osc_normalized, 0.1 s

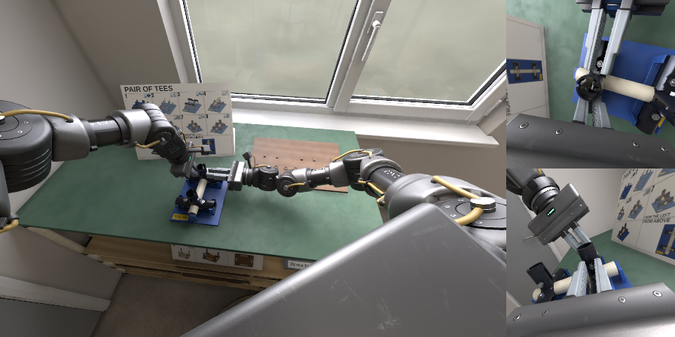R 590 -84 82, 53 85 0, 84 -52 -17, 15. L 620 -34 83, 17 -21 -96, -82 51 -26, 8. Base. Camera 120 -32 655, 57 -27 -77, -43 -90 0

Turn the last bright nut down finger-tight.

[-0.005, 0.005, -0.002, -0.163, -0.271, -0.003, 0.72, 0.000, 0.000, 0.000, 0.000, 0.000, 0.000, 0.99, 0.000, 0.000, 0.000]
